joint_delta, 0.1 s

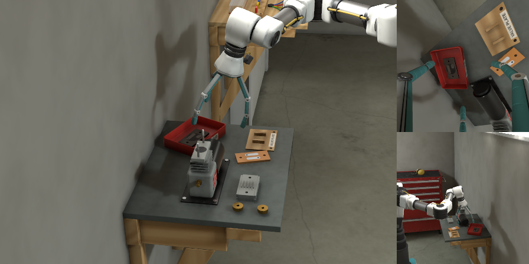R joints 90 58 -82 123 73 -88 -43, 600 -243 909, 28 -2 -96, -29 95 -11, 161, tips 0 -87 200, 75 44 200, -75 44 200. Torso joints 279. Base. Camera 567 1456 1832, 4 -87 -50, -100 -3 -4

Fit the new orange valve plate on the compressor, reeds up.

R486515527584500474808481t500511500i491494500m509495500
